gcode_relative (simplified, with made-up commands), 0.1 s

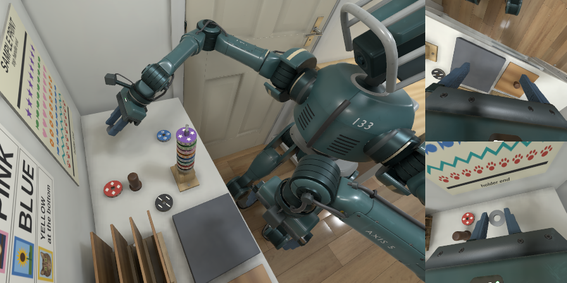R 616 -401 140, 69 -15 -71, -21 -98 0, 35. L 435 84 167, 0 0 -100, 0 100 0, 110. Base. Camera 680 88 637, -46 -44 -77, -79 60 13

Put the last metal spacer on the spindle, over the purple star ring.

T1 G91 G1 X-14.7 Y14.0 Z18.1 A0.0 B0.0 C0.0 S25.8
